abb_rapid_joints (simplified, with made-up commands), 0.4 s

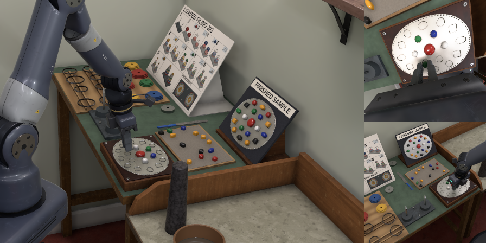R joints 16 33 107 -8 31 35, 439 -123 67, 12 -11 -99, -69 -72 0, 14. Torso joints 505. Camera -943 -818 972, 83 32 -47, 39 -92 7
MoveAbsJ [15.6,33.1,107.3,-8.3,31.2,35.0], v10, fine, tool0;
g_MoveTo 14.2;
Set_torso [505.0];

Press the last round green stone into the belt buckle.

MoveAbsJ [15.4,34.3,107.9,-8.9,29.5,35.8], v30, fine, tool0;
g_MoveTo 0.1;
